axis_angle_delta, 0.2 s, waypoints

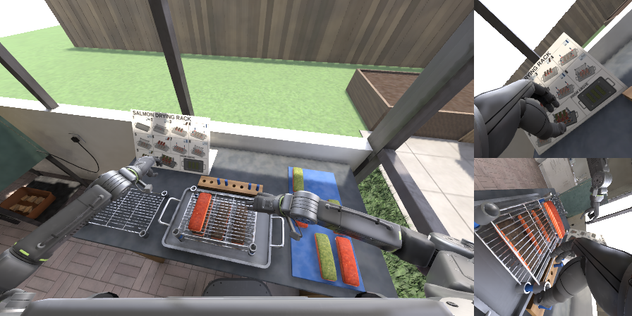R 379 -85 139, 39 -1 -92, 15 99 5, 64, tips 12 1 105, 20 78 105, 5 78 105, -8 34 55, -18 33 50. L 529 331 178, 39 -1 -92, -91 14 -39, 27, tips 13 -19 105, 20 -59 105, 6 -59 105, -8 -34 56, -18 -33 50. Base. Head 0 49. Camera 131 1 702, 66 0 -75, 0 -100 0

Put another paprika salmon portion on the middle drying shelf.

right position: 0.2 -6.9 -0.4; rotation: 0.00 0.97 0.24 2.1; gripper: 6.4; index: 0.0 0.0 0.0; middle: 0.0 0.0 0.0; little: 0.0 0.0 0.0
left position: 0.0 0.0 0.0; rotation: 0.79 0.36 0.50 0.1; gripper: 2.7; thumb: 0.0 0.0 0.0; middle: 0.0 -0.1 0.0; ring: 0.0 0.0 -0.1; little: 0.0 0.0 0.0
base: 0.0 0.0 0.0
